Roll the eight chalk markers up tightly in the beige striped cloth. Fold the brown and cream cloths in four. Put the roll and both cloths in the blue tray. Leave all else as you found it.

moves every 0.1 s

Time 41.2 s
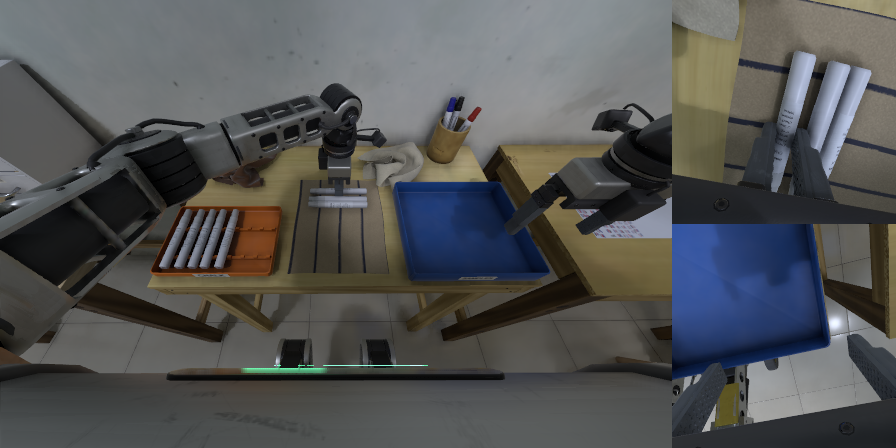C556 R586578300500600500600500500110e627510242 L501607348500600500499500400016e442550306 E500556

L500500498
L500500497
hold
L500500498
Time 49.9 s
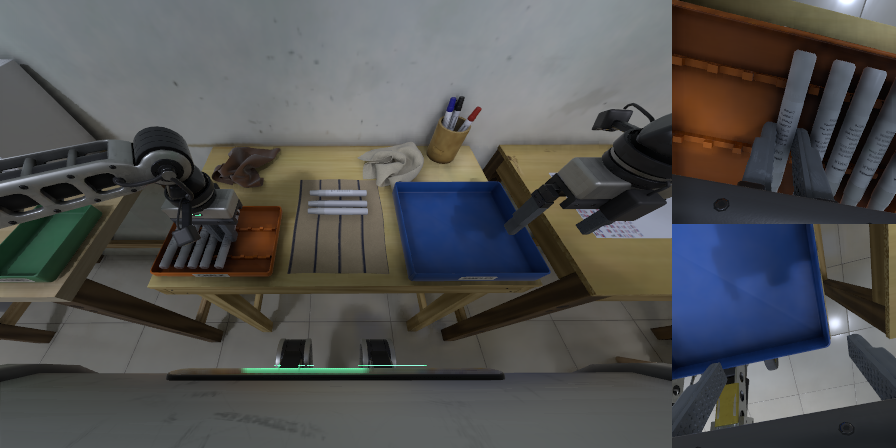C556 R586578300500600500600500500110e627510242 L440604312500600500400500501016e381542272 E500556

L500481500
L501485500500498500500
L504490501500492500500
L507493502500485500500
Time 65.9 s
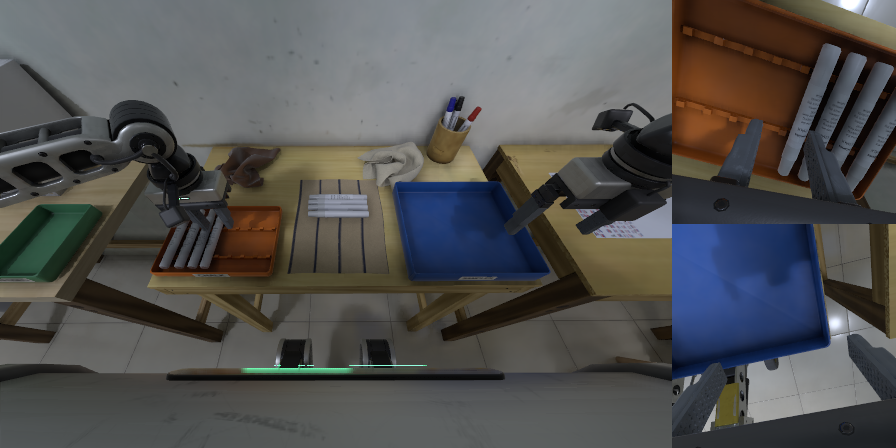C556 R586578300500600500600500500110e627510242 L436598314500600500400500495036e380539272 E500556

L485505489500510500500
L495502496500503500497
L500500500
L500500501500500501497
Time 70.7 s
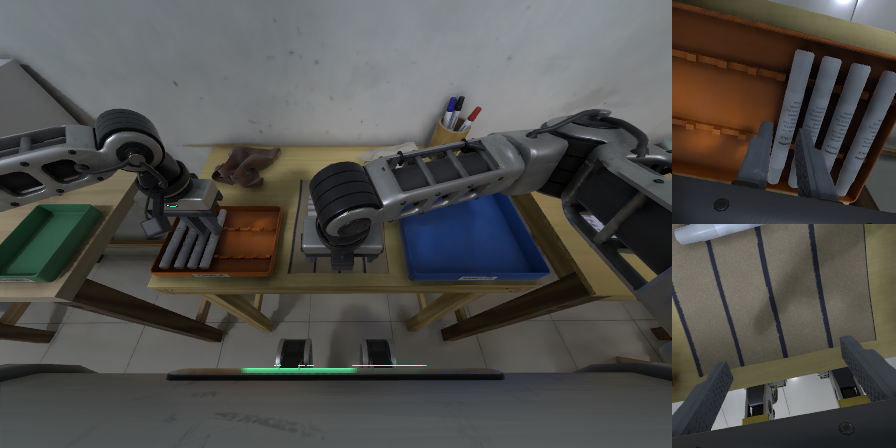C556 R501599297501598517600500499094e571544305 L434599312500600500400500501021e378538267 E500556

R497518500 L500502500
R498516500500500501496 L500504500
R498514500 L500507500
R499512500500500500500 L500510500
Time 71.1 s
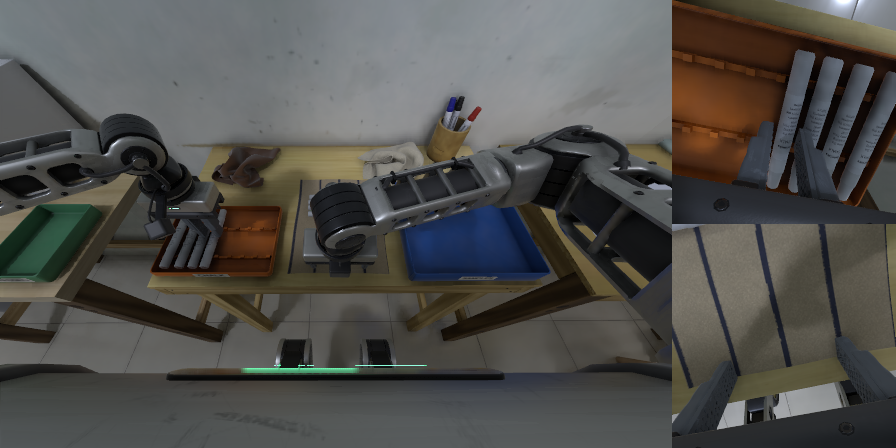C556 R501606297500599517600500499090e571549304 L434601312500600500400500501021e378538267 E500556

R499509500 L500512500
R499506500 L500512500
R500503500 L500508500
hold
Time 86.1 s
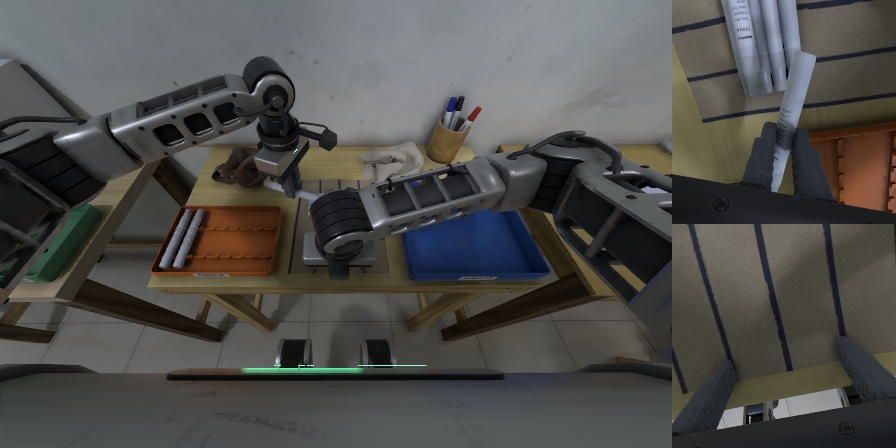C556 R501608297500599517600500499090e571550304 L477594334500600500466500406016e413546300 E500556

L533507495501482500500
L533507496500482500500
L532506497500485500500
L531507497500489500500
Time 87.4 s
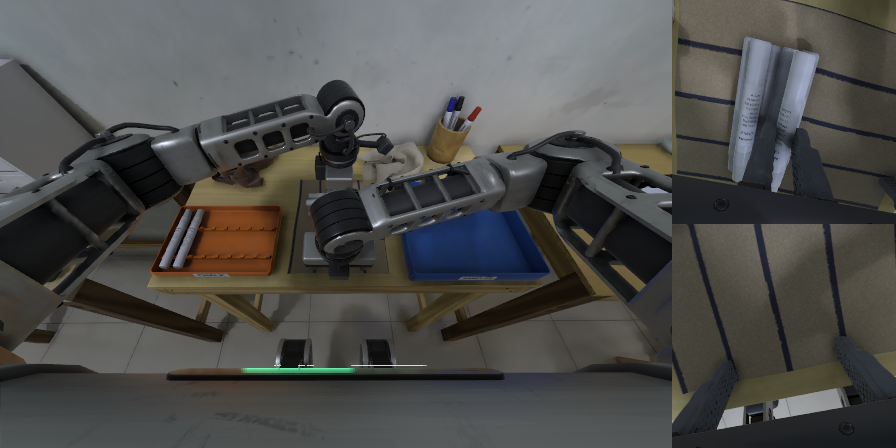C556 R501608297500599517600500499090e571550304 L501599332500600500499500400016e434551305 E500556

L500511500
L500508500
L501505500
L501503500
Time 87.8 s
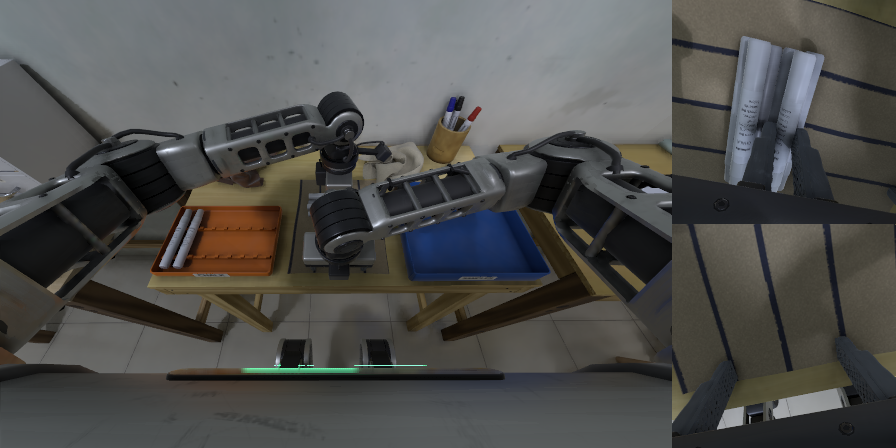C556 R501608297500599517600500499090e571550304 L501604332500600500499500400016e434552304 E500556

L500502500
hold
hold
hold
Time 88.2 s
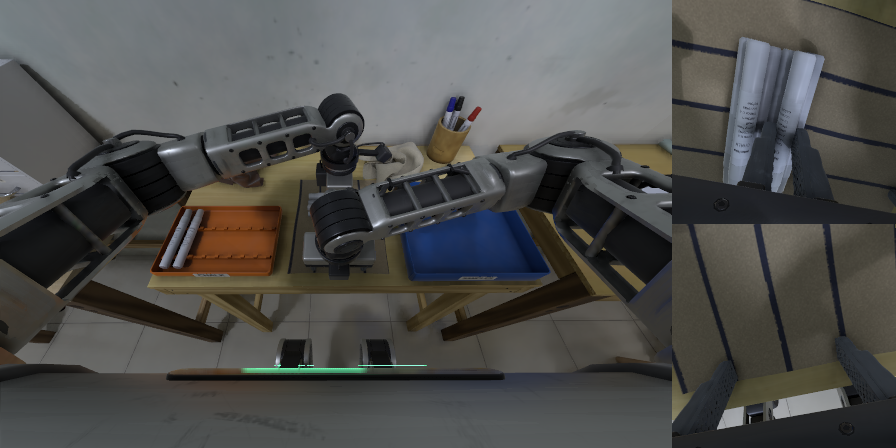C556 R501608297500599517600500499090e571550304 L501604332500600500499500400016e434552304 E500556

hold
hold
hold
L500500500500500500514
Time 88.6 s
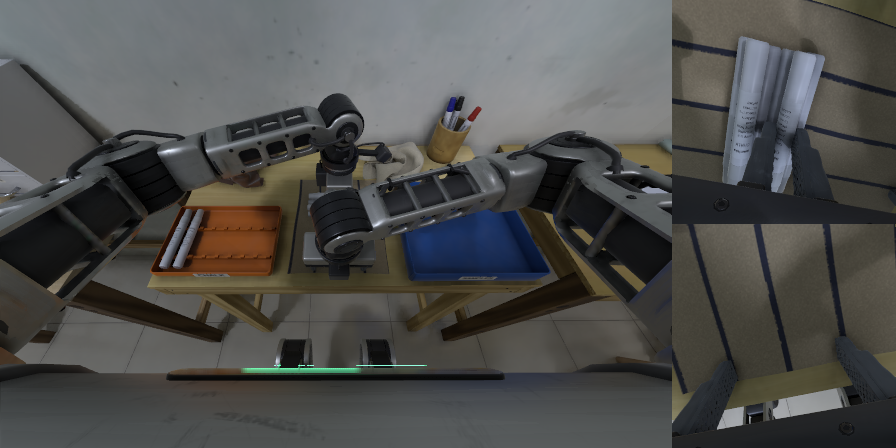C556 R501608297500599517600500499090e571550304 L501604332500600500499500400016e434552304 E500556

L500500500500500500505
L500500500500500500496
hold
hold
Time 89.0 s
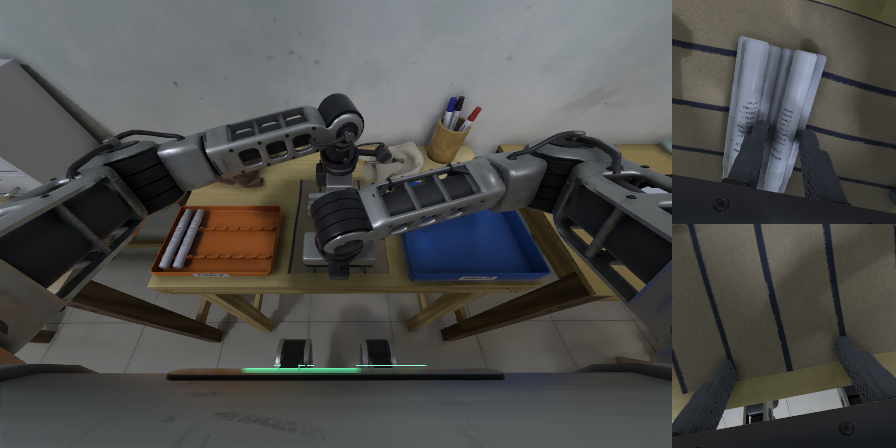C556 R501608297500599517600500499090e571550304 L501604332500600500499500400030e434552304 E500556

hold
L500500500500500500495
hold
hold
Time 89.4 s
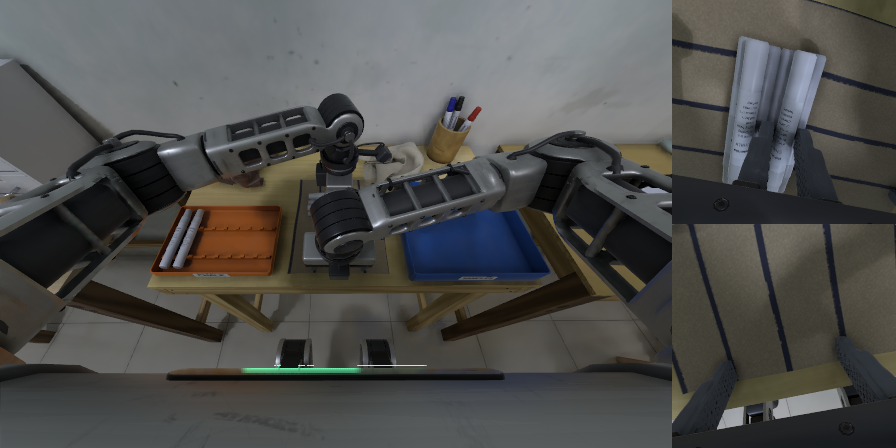C556 R501608297500599517600500499090e571550304 L501604332500600500499500400020e434552304 E500556

hold
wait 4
L500494500
L500488500
L500485500
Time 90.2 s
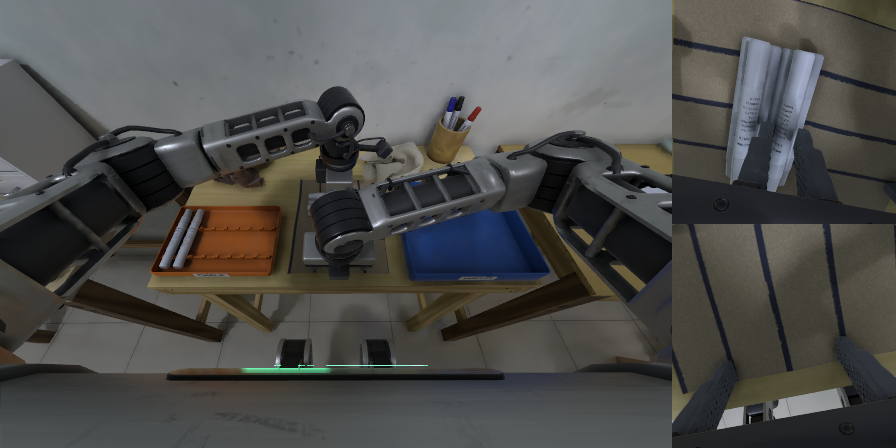C556 R501608297500599517600500499090e571550304 L501601332500600500499500400020e434551304 E500556

L499487500
L490489501500504500500
L480490501500507500500
L470492502500509500500
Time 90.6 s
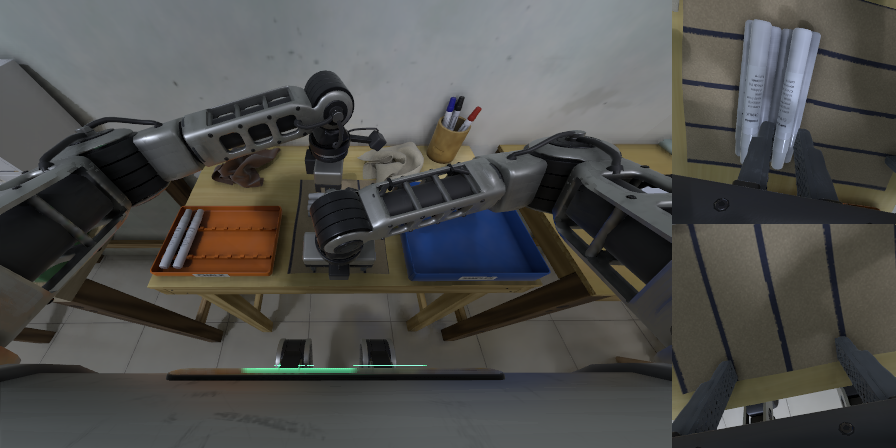C556 R501608297500599517600500499090e571550304 L497597332500600501494501400020e430549305 E500556

L465493503499510500500
L465494504499512500500
L468495504500514500500
L470496504500516500500
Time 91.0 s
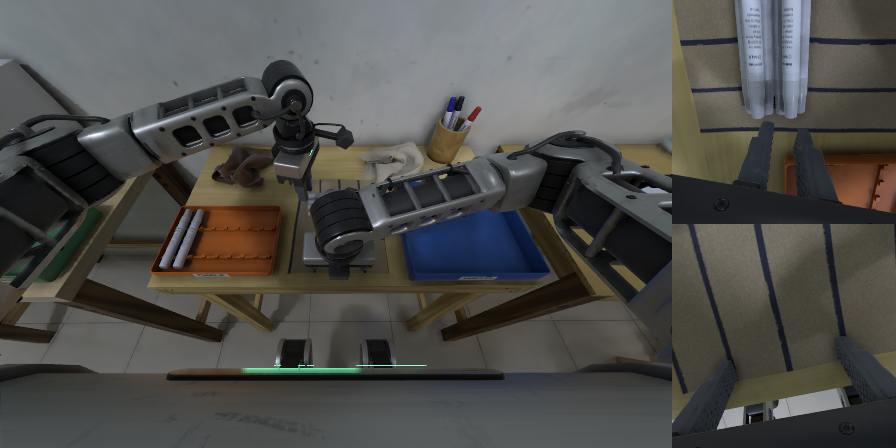C556 R501608297500599517600500499090e571550304 L481594334500600500473500404020e418546302 E500556

L471496503500516500500
L471496504500516500500
L471496504500516501500
L471497504500516501500
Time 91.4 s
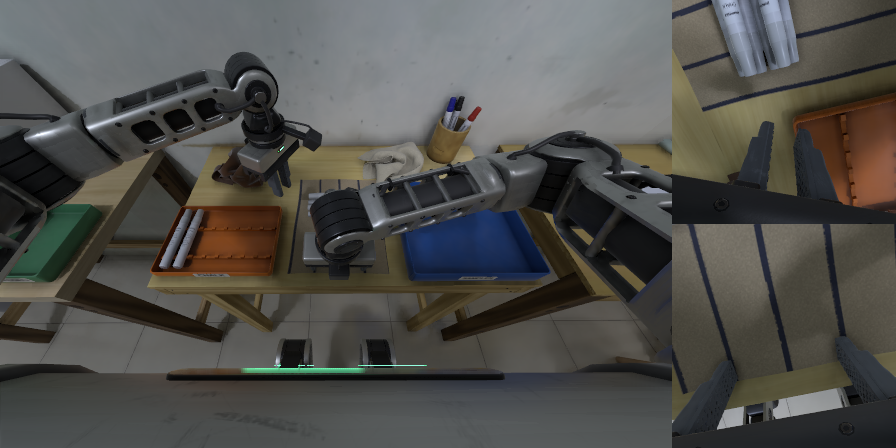C556 R501608297500599517600500499090e571550304 L468592336500600500451500413020e408544298 E500556

L471498503500515500500
L471499502500515500500
L471499501500516500500
L472500499500517500500
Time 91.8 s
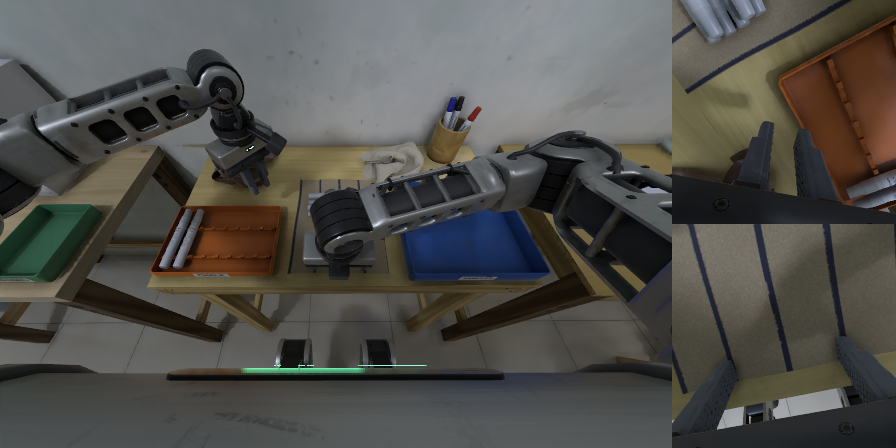C556 R501608297500599517600500499090e571550304 L457592336500600500434500425020e400542293 E500556

L472501497500518500500
L472502493500519501500
L471503490500519501500
L472504486499519500500
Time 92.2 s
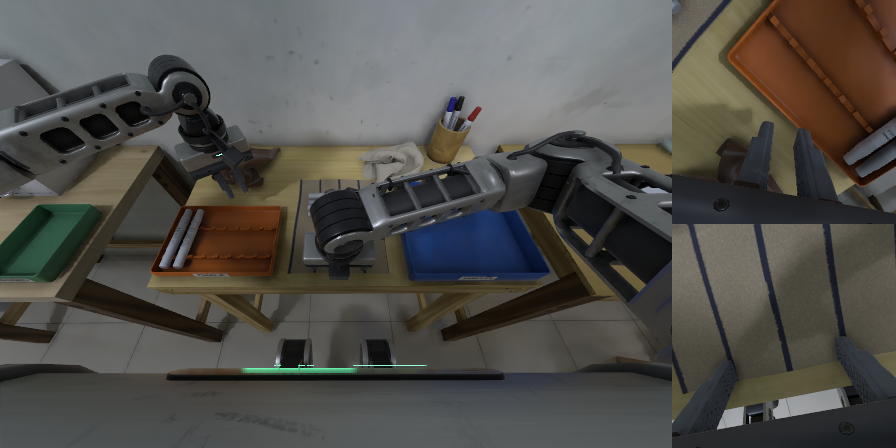C556 R501608297500599517600500499090e571550304 L443592333500600500414500448020e391540286 E500556

L472505483499518500500
L472506480500518500500
L472506478500519500500
L473507476500519500500
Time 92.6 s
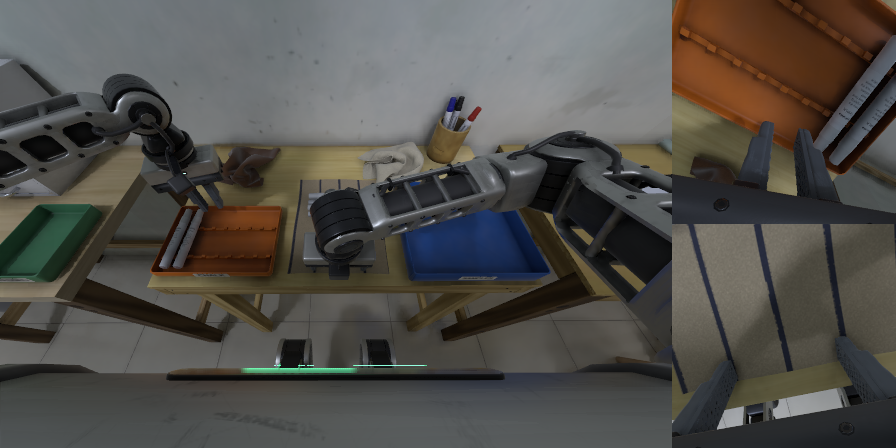C556 R501608297500599517600500499090e571550304 L432595324500600500403500474020e382539274 E500556

L473508474500518500500
L472508472500518500500
L474508473500517500500
L484505483500511500500
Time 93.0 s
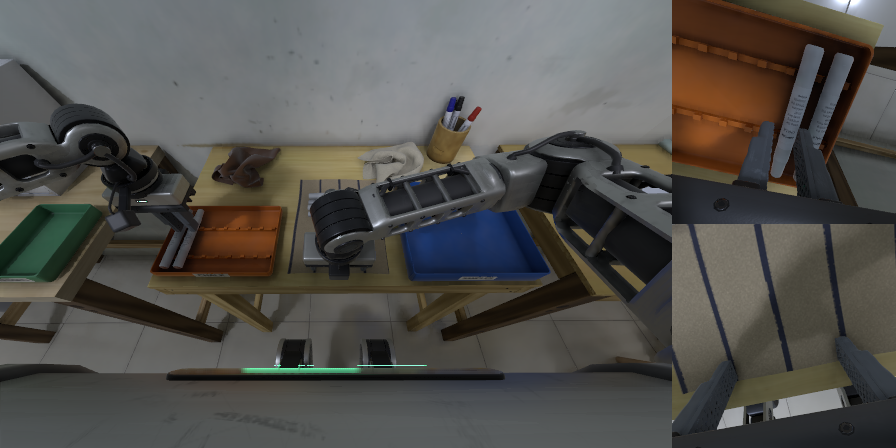C556 R501608297500599517600500499090e571550304 L421598314501600501400501497020e374535260 E500556

L495502494
hold
L500500500499500501500
L500500500
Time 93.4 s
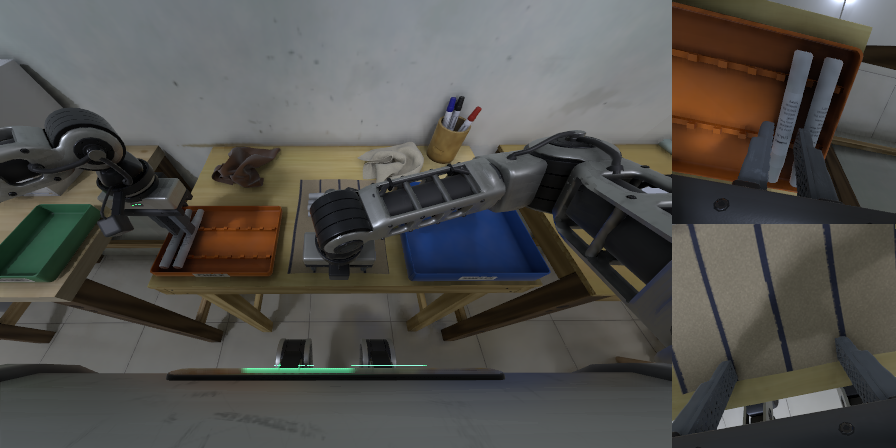C556 R501608297500599517600500499090e571550304 L420598312500600500400500501020e373535258 E500556

L500500501500500500500
hold
L500501500
L500504500
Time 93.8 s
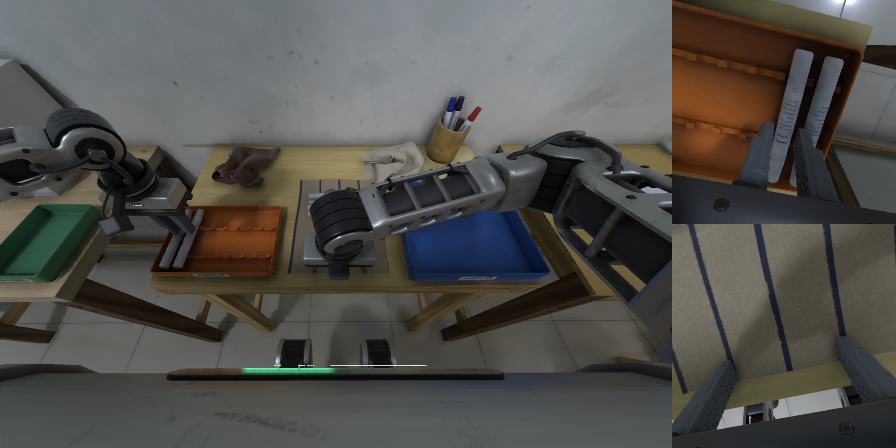C556 R501608297500599517600500499090e571550304 L420599313500600500400500501020e373535258 E500556

L500508500
L500510500
L500510500
L500510500
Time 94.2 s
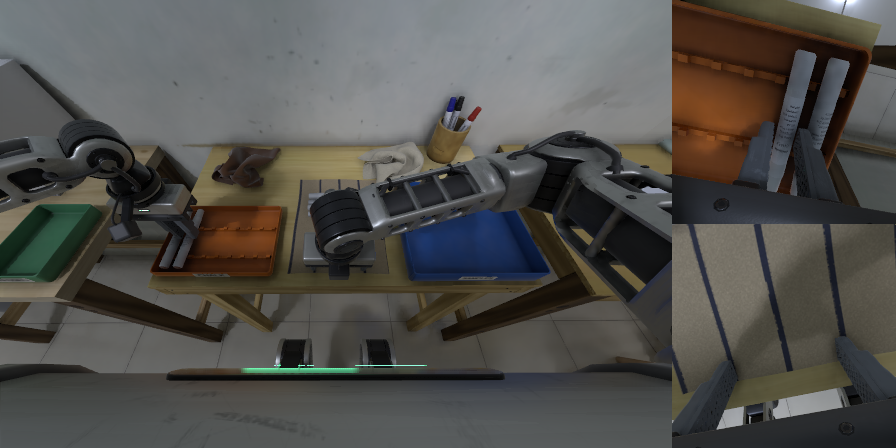C556 R501608297500599517600500499090e571550304 L420603313500600500400500501020e374536258 E500556

L500509500
L500506500
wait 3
L500499500500500500496
hold
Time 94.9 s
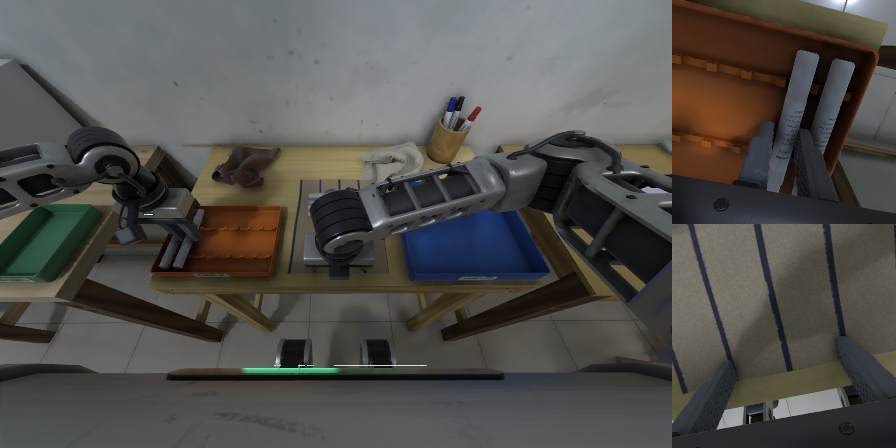C556 R501608297500599517600500499090e571550304 L420605313500600500400500501020e374537259 E500556

hold
hold
hold
L500500500500500500496
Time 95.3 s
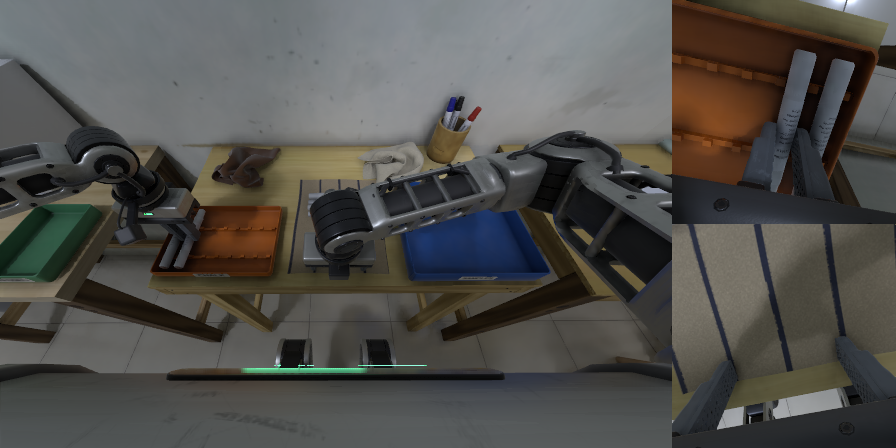C556 R501608297500599517600500499090e571550304 L420605313500600500400500501016e374537259 E500556

hold
L500500500500500500496
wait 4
L500492500
L500484500
L500482500
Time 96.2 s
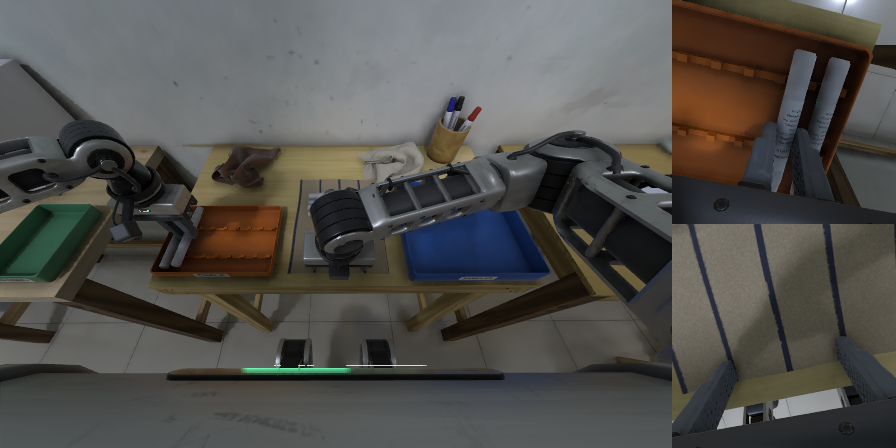C556 R501608297500599517600500499090e571550304 L420601313500600500400500501016e374536258 E500556

L500485500500499500500
L502489503500493500500
L506492505500487500500
L510493510500484500500
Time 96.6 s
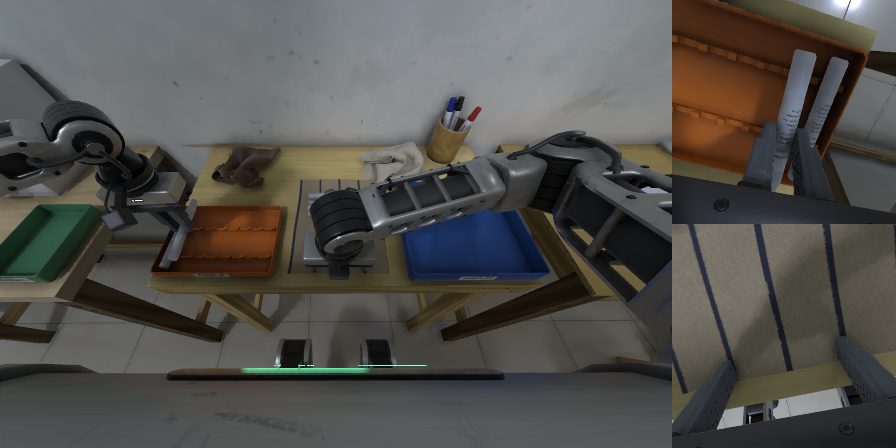C556 R501608297500599517600500499090e571550304 L421596314500600500400500491016e374535259 E500556

L514494514500483500500
L518495518500483500500
L522495520500483500500e514503528
L526495522500484500500
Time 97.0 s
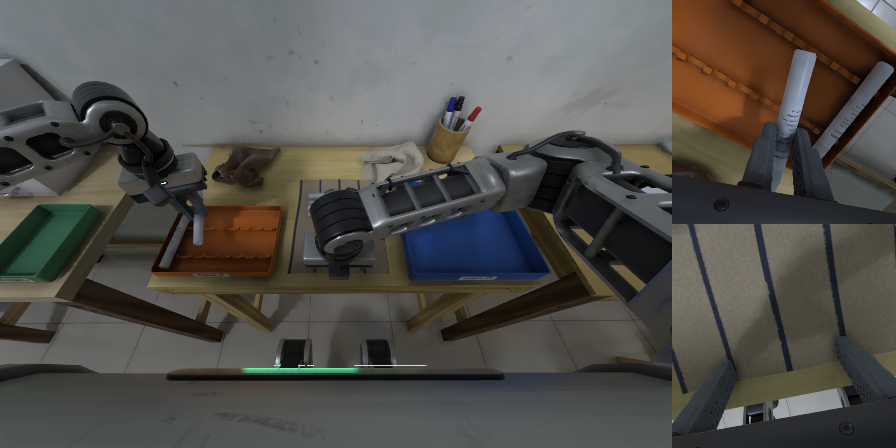C556 R501608297500599517600500499090e571550304 L429594321500600500406500466016e378537269 E500556

L528495523500484500500
L530496522500483500500
L531497522501483500500
L532498520501484500500
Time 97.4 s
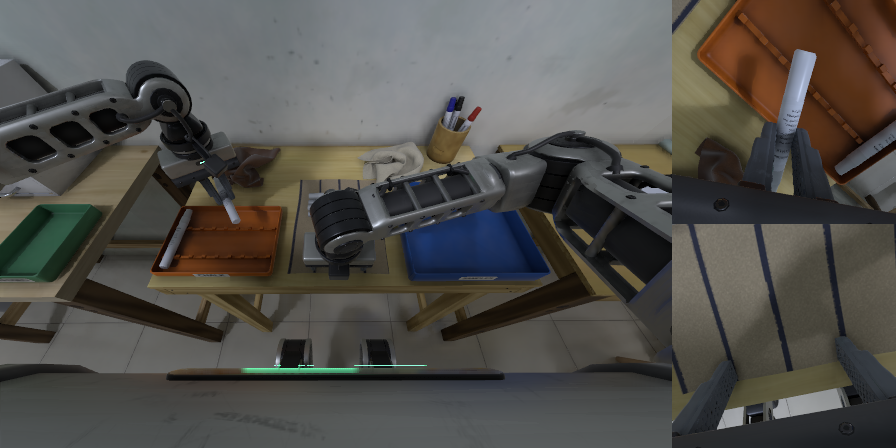C556 R501608297500599517600500499090e571550304 L441592330500600500417500444016e388540282 E500556

L532498517500484500500
L531498512500483500500
L531499509501483499500
L532500506501483499500
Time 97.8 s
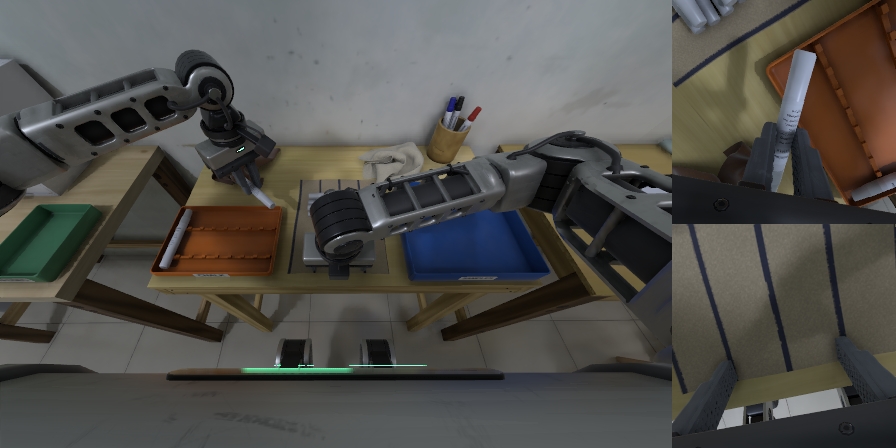C556 R501608297500599517600500499090e571550304 L453592336500600500431500427016e398542292 E500556

L533501503500482500500
L535503501500482500500
L537504501500482500500
L538505501500481500500
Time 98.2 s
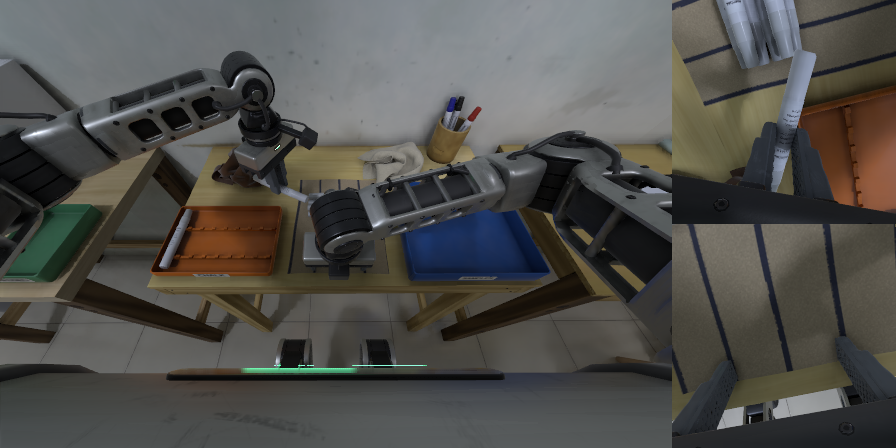C556 R501608297500599517600500499090e571550304 L470593337500600500456500410016e409544299 E500556

L539505501500481500500
L538506500500481499500
L536506500501482499500
L534506499501486500500
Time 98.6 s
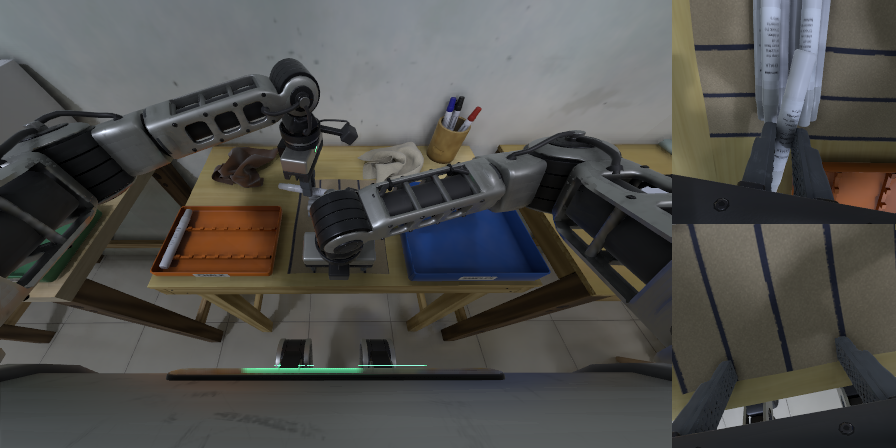C556 R501608297500599517600500499090e571550304 L486595337500600500482500402016e422546303 E500556

L533507499500489500500
L531508498500490500500
L528508497500491500500
L517505498
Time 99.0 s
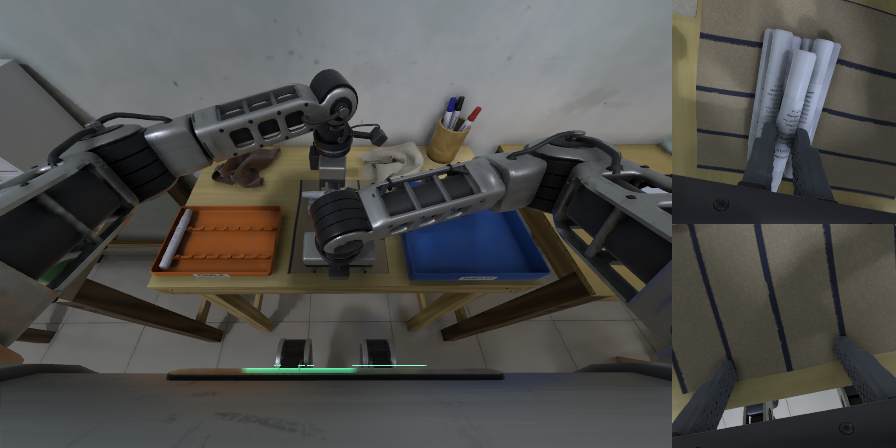C556 R501608297500599517600500499090e571550304 L499598336500600500498500400016e435548306 E500556

L506502499
L500500500
hold
hold
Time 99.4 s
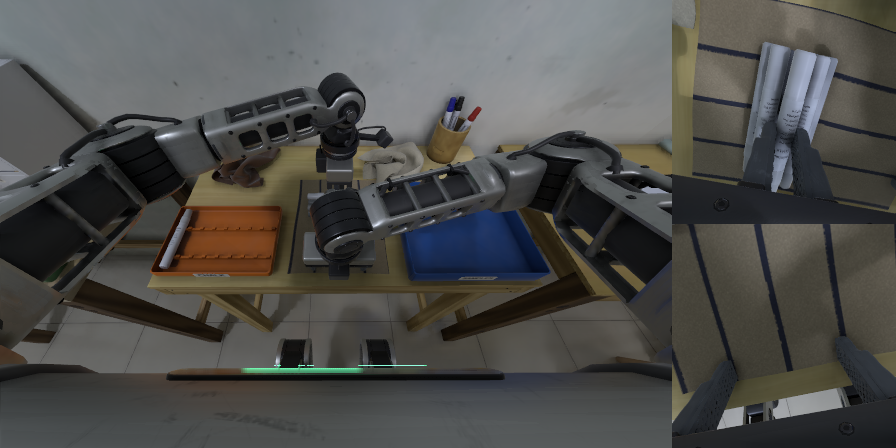C556 R501608297500599517600500499090e571550304 L501599336500600500499500400016e436548306 E500556

L500502500
L500504501
L500504501
L500503500
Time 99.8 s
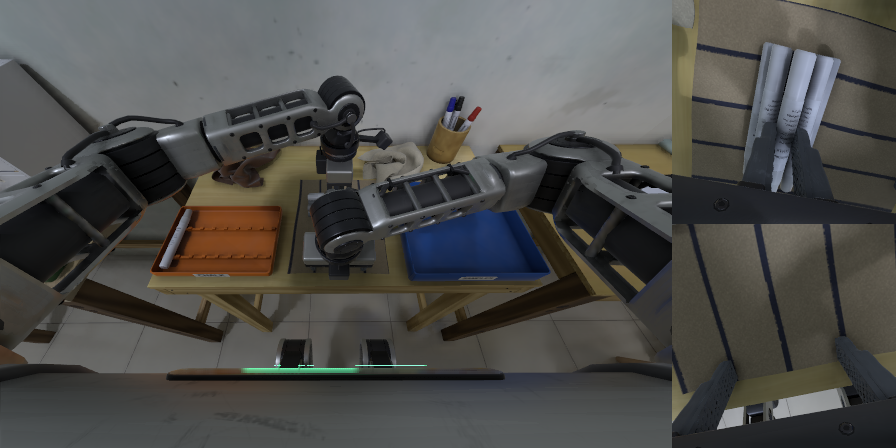C556 R501608297500599517600500499090e571550304 L501600337500600500499500400016e436549306 E500556

L500503500
L500503500500499500500
hold
hold
hold
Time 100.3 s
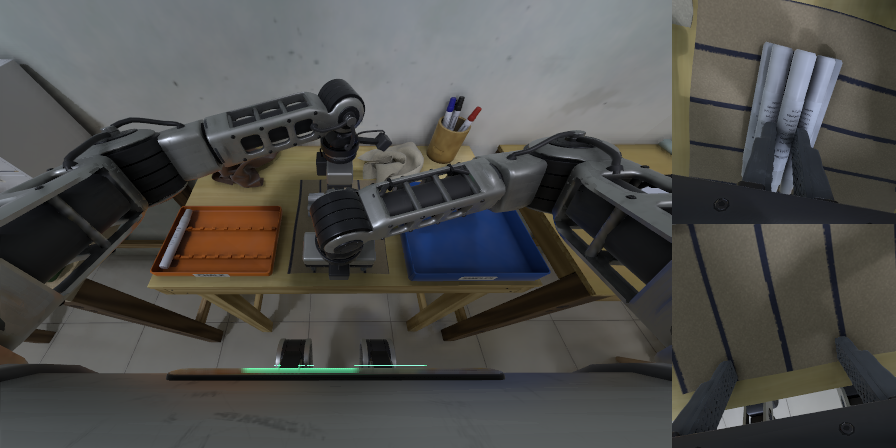C556 R501608297500599517600500499090e571550304 L501601337500600500500500400016e436549305 E500556

L500500500500500500514
L500500500500500500504
L500500500500500500496
hold
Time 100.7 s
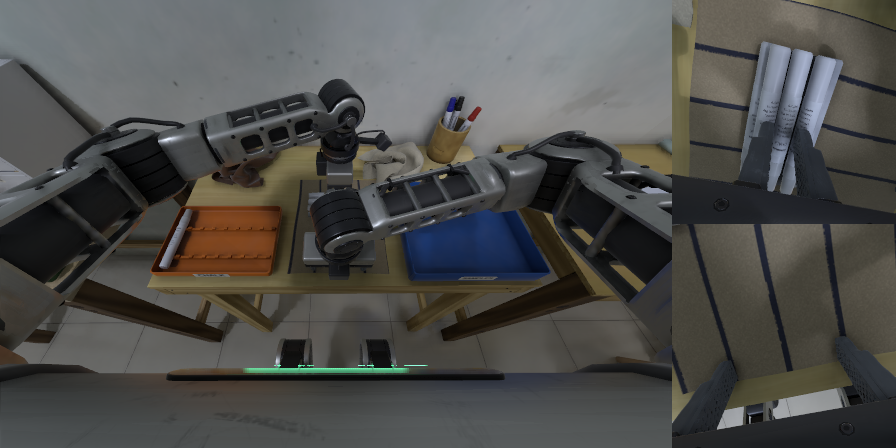C556 R501608297500599517600500499090e571550304 L501601336500600500500500400020e436549305 E500556

hold
L500500500500500500496
hold
hold
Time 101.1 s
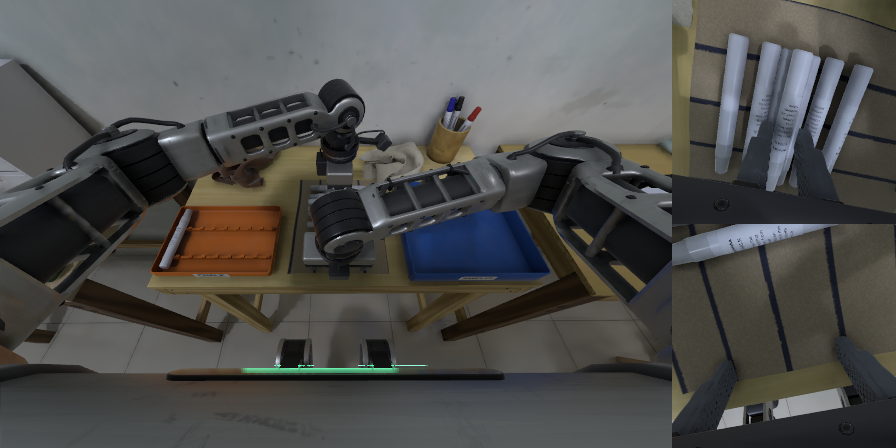C556 R501608297500599517600500499090e571550304 L501601336500600500500500400021e436549305 E500556

hold
hold
hold
L500500500500500500503
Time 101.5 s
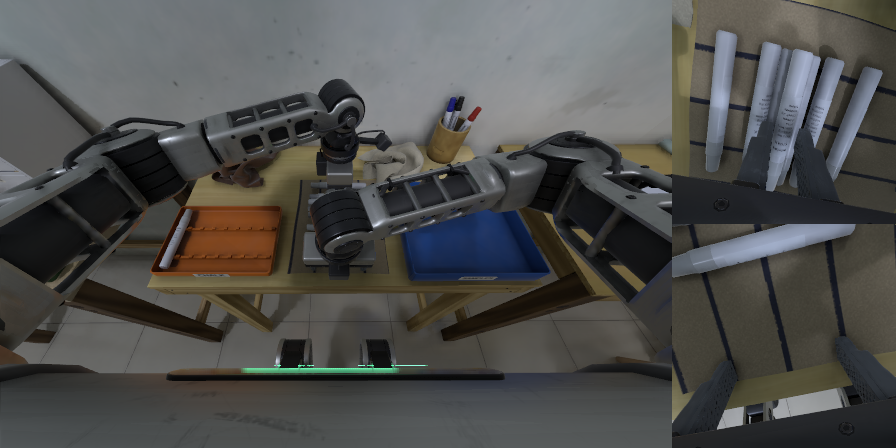C556 R501608297500599517600500499090e571550304 L501601336500600500500500400021e436549305 E500556

hold
L500500500500500500495
R500499500500500500496 L500500500500500500540
R501493500 L500499500500500500540
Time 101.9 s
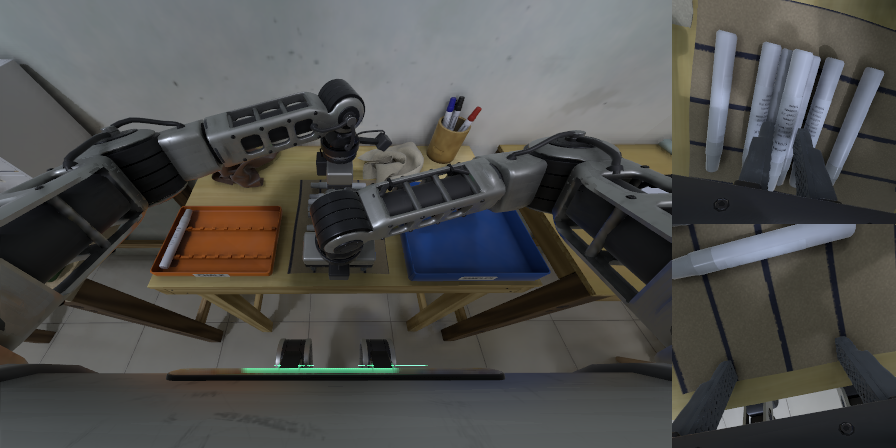C556 R501608297500599517600500499088e571550304 L501601336500600500500500400024e436549305 E500556

R501485499500500500496 L500499500500500500540
R502481499500500500496 L500499500500500500526
R505480498500500500496
R515477498498500500496e513485500 L500501500
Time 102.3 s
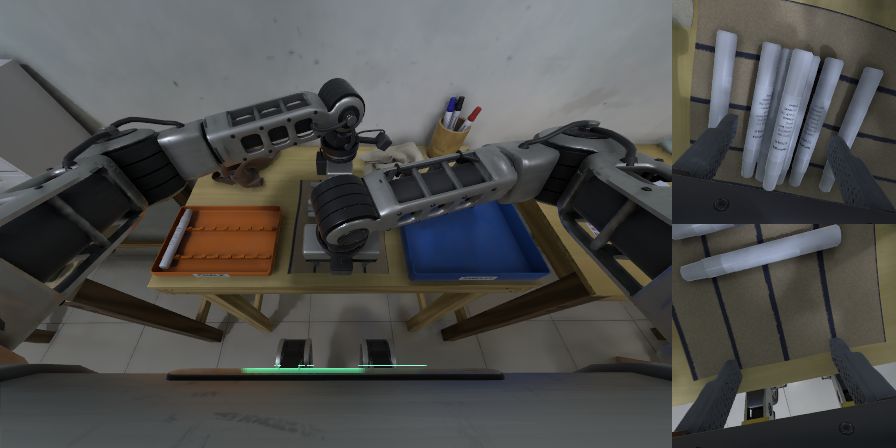C556 R502600296500599517600500499080e572547304 L501601336500600500500500400081e436549305 E500556

R525474498496500500496e526482497 L500502500
R534476498495500500496e536485491 L500503500
R540481497495500500496e544487485 L500504500
R542488497496500500496e544488480 L500504500
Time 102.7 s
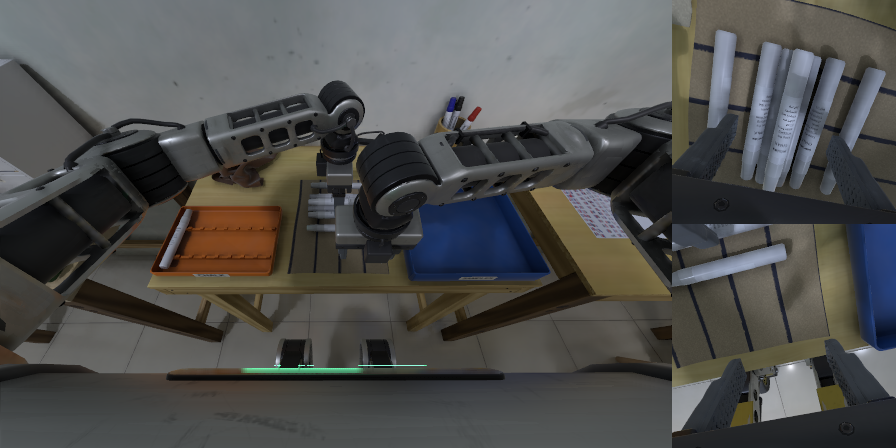C556 R515590295500599511600500499072e587540301 L501602337500600500500500400081e436550305 E500556

R541495498496500500496 L500505500
R540498498496500499496 L500506500
R541499497496500499496 L500506500
R542499497497500500496 L500506500
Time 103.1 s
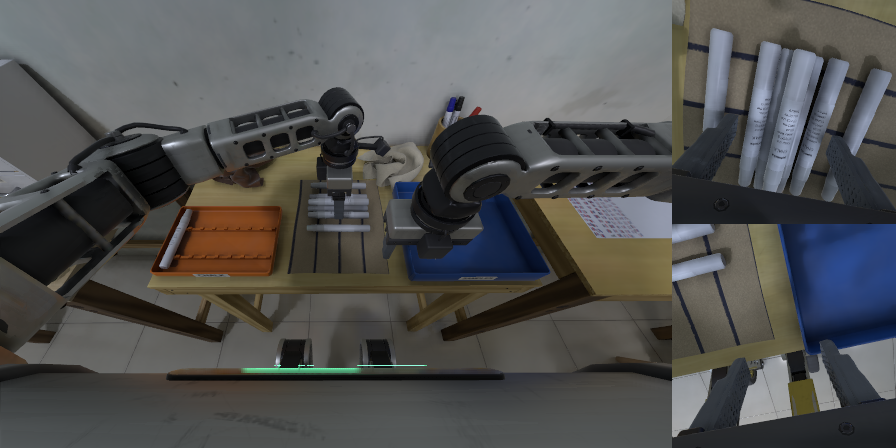C556 R531589294500600506600500499064e605537289 L501604336500600500500500400081e436551305 E500556

R543499498497500500496 L500507500
R543499498496500499496 L500508500
R541500498496500499496 L500508500
R526500499498500500496 L500506500
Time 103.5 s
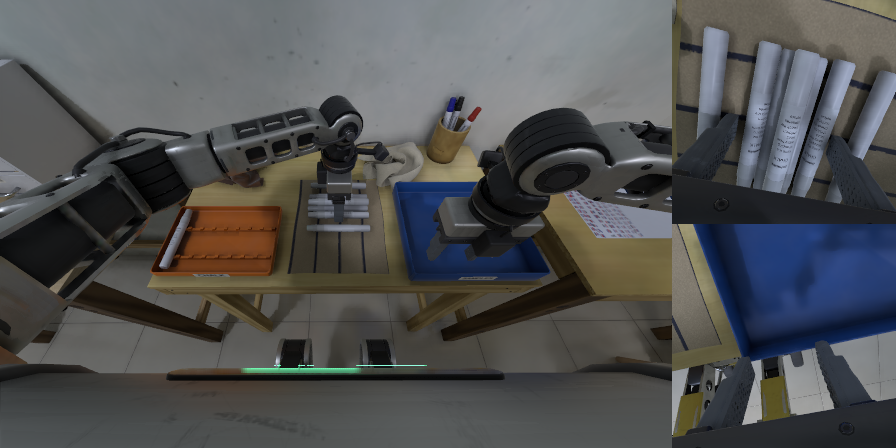C556 R551588293500600500600500500056e620534271 L501608337500600500500500400081e436552304 E500556

R510500500499500500496
R500500500500500499496
R499500500500501499496
R500500500500500500496
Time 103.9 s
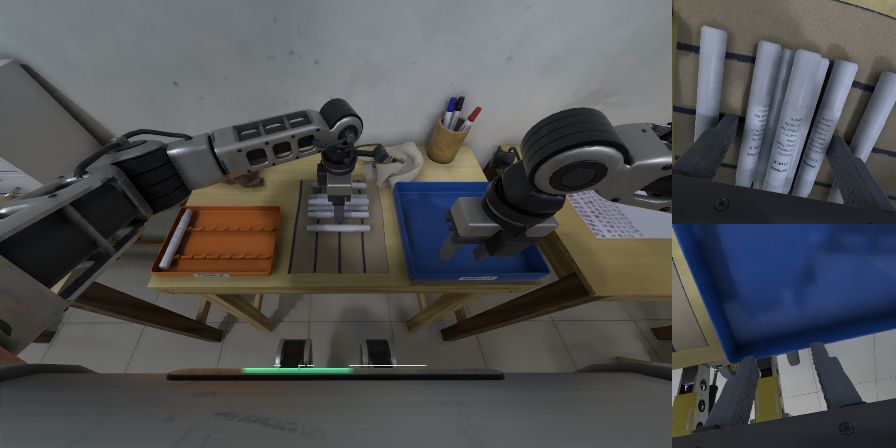C556 R553588293500600500600500499048e621533268 L501608337500600500500500400081e436552304 E500556

R500500500500500500497
R500500500 L500500500500500500497
L500500500500500500509
L500500500500500500497
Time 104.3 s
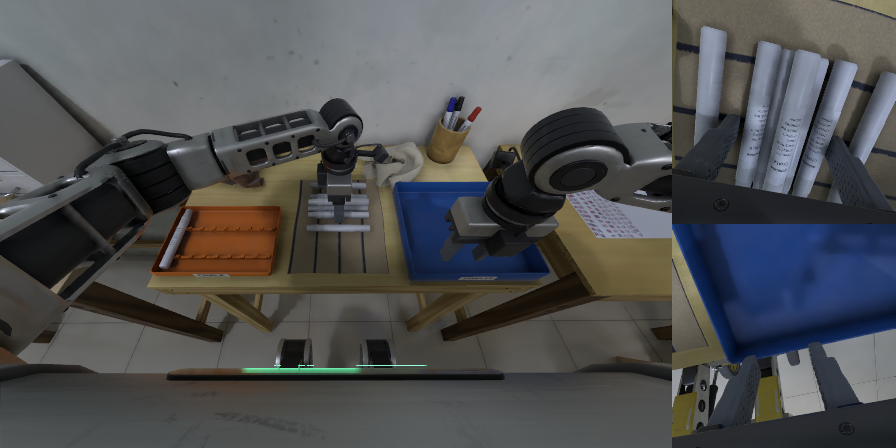C556 R554588293500600500600500499045e621533268 L501608337500600500500500400080e436552304 E500556

hold
hold
L500500500500500500497
hold
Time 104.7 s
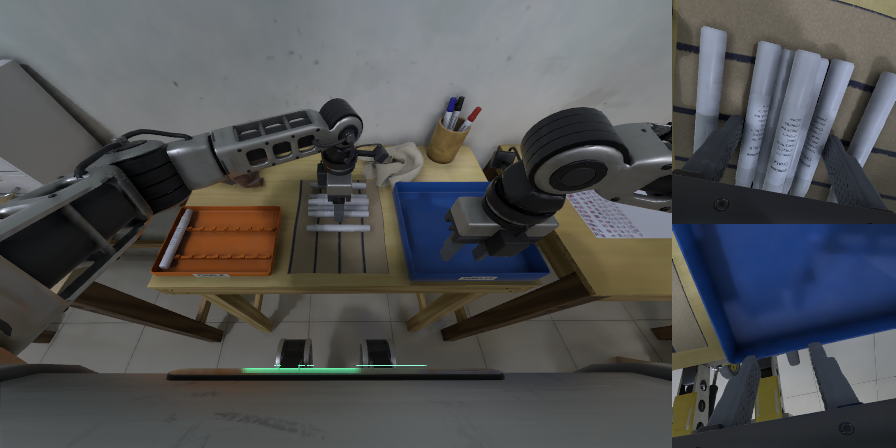C556 R554588293500600500600500499045e621533268 L501608337500600500500500400072e436552304 E500556

L500500500500500500497
hold
L500500500500500500497
hold
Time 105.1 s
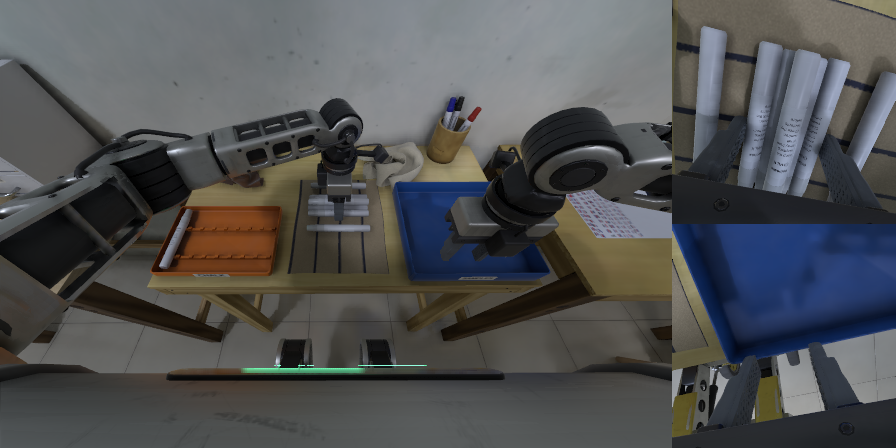C556 R554588293500600500600500499045e621533268 L501608337500600500500500400066e436552304 E500556

hold
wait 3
L500500500500500500504
hold
L500500500500500500497
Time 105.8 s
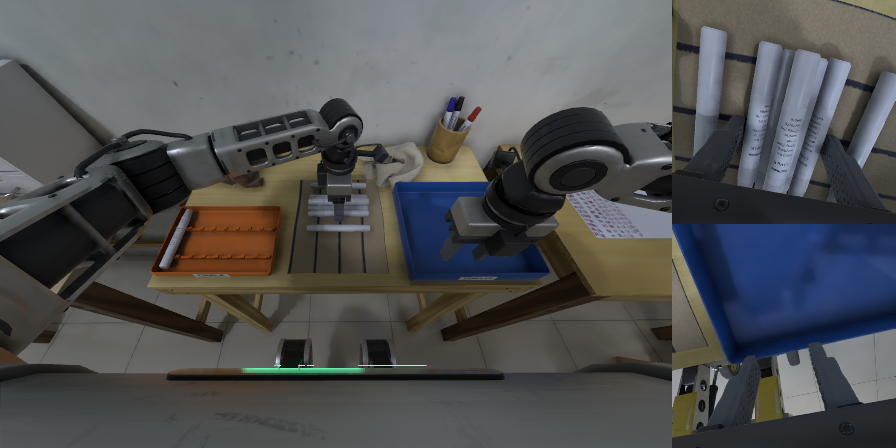C556 R554588293500600500600500499045e621533268 L501608337500600500500500400070e436552304 E500556

hold
hold
hold
hold
L500500500500500500504
